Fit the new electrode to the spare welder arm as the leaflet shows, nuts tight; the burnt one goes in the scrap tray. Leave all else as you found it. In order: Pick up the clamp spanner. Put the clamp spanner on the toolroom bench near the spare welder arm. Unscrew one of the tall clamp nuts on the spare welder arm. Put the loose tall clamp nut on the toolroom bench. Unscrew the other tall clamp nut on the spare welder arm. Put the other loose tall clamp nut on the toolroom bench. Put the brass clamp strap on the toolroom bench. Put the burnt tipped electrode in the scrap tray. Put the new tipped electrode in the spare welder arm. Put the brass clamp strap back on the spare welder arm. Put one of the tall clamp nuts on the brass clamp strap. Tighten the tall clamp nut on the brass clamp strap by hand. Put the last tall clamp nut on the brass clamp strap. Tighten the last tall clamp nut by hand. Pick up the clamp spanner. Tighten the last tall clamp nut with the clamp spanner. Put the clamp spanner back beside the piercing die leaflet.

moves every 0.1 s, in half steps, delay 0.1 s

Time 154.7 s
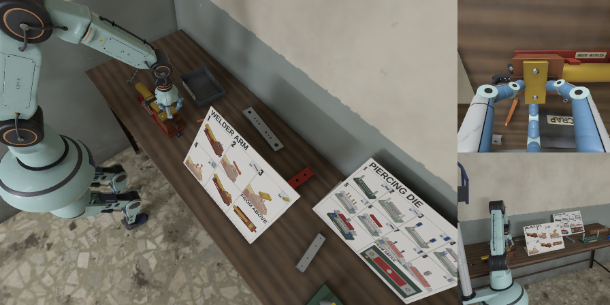C561 R450704418500600500482500598039t500477645i522518646m473516646e388587392

R498472501i491489495m508495498
R498462501t500513494m508494497
R497458509m508493497
R489470542
R479484577
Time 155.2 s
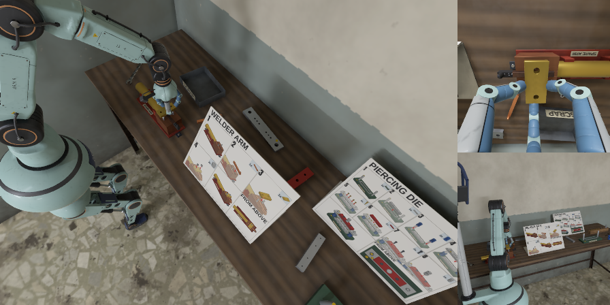C561 R450696419500600500483500598038t500478645i523518647m475515646e383584392

R475496595
R475498601
R473498602
R473500602
R471500602
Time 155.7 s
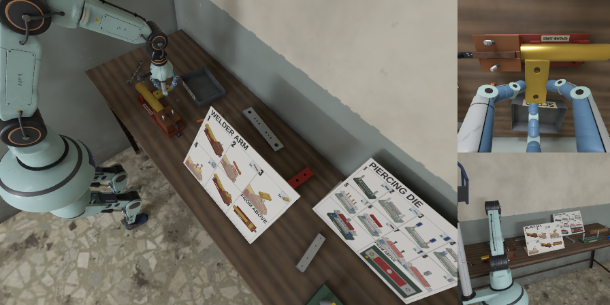C561 R443695445500600500483500598038t500478645i523518647m475514646e384588402

R472500604
R473498604500500500500
R473498604
R473502602
R473510597
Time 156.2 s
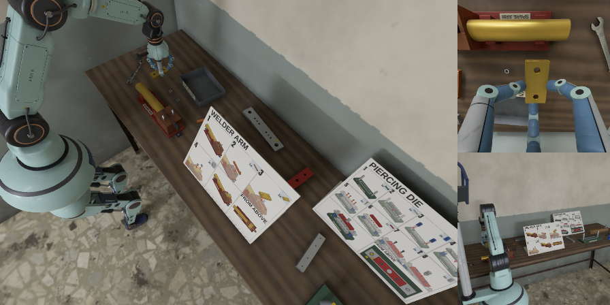C561 R435695474500600499483501599037t500478645i523518647m475514646e384596416

R478538581
R482568561
R492590532
R497596511
R499584498
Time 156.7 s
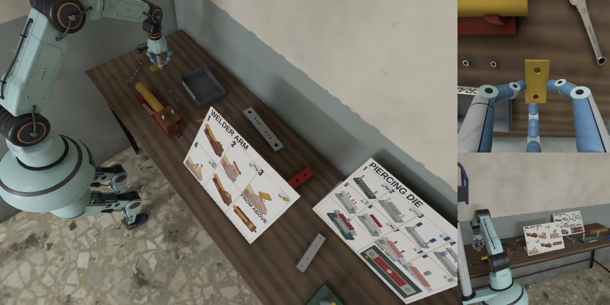C561 R430709490500600499483501598037t500478645i523518647m475514646e387606427

R501568496
R501544497
R500526500
hold
R499502498
